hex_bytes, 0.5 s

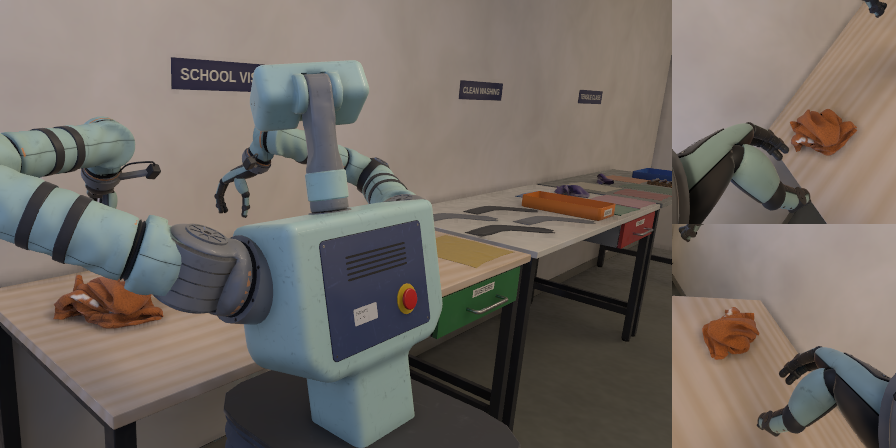R -217 287 1258, 0 100 0, -86 0 52, 50, tips 12 8 105, 18 71 105, 3 70 105. L -420 288 1035, 0 100 0, 59 0 -81, 50, tips 13 -8 104, 18 -71 105, 3 -71 105. Base. Camera 1336, 1 24 97, 100 -5 0

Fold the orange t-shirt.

7F180180480080080061C80080080080080080080080080080D7FA7FF80080080061C800800800800800800800800800801895800
